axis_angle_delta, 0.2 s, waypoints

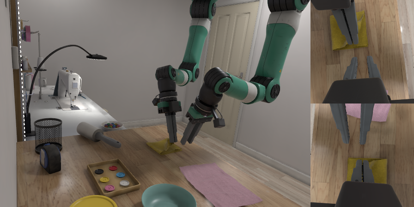R 287 53 45, 1 40 -92, 100 -4 0, 1. L 269 107 60, 0 -39 -92, -100 1 0, 20. Base. Camera 759 642 352, -53 -82 -23, -85 52 9

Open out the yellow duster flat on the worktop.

right position: 1.2 -1.4 1.5; rotation: -0.03 0.04 -1.00 5.6; gripper: 0.0
left position: -0.3 -0.6 -0.4; rotation: -1.00 -0.01 0.03 0.8
base: 0.0 0.0 0.0
